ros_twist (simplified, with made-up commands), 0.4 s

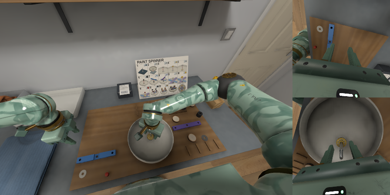R 331 -82 82, 0 0 -100, 64 77 0, 49. L 357 263 169, 0 -1 -100, 100 -1 0, 42. Base. Head -12 47. Camera 128 -16 603, 67 -14 -73, -20 -98 0

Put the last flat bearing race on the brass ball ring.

right_twist: {linear: {x: -0.005, y: -0.024, z: 0.167}, angular: {x: 0.00, y: 0.00, z: 0.02}}
right_gripper: {position: 0.049}
left_twist: {linear: {x: 0.000, y: 0.000, z: 0.000}, angular: {x: 0.00, y: 0.00, z: 0.00}}
left_gripper: {position: 0.042}
cmd_vel: {linear: {x: 0.000, y: 0.000}, angular: {z: 0.000}}
head: {pan: 0.00, tilt: 0.00}
